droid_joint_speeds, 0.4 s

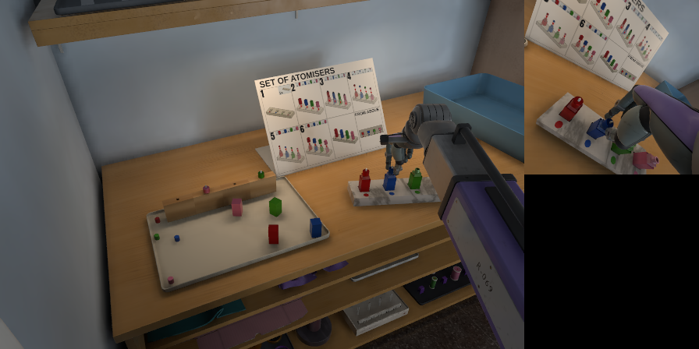R joints 43 97 105 2 -60 -3, 572 -456 894, 0 0 -100, 76 -65 0, 0, tips 7 36 122, 22 61 122, 6 39 89, -9 33 81, -18 34 71. Torso joints 522. Base. Camera 170 331 1466, 63 -52 -57, -66 -75 -5

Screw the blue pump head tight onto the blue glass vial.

[0.00, 0.00, 0.000, 0.00, 0.00, 0.00, 1.00, 0.009, -0.001, 0.000, -0.006, 0.000, 0.001, 0.000, 0.000, 0.000, 0.000, 0.000, 0.000, 0.000, 0.000, 0.000, 0.000, 0.000, 0.000, 0.000]
